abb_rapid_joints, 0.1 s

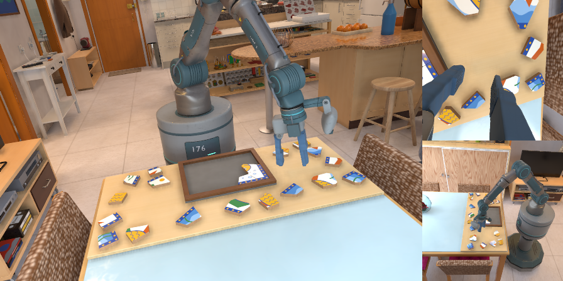R joints -22 36 102 11 34 44, 568 246 815, 9 15 -98, 50 85 18, 55. Torso joints 81. Base. Camera 1309 -118 1295, -89 12 -43, 19 98 -11
MoveAbsJ [-21.9,36.2,101.6,11.1,34.2,43.6], vmax, fine, tool0;
g_MoveTo 54.5;
Set_torso [81.3];
Set_base [0.0,0.0,0.0];

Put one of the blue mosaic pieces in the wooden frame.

MoveAbsJ [-24.9,42.3,89.5,13.0,42.3,27.1], vmax, fine, tool0;
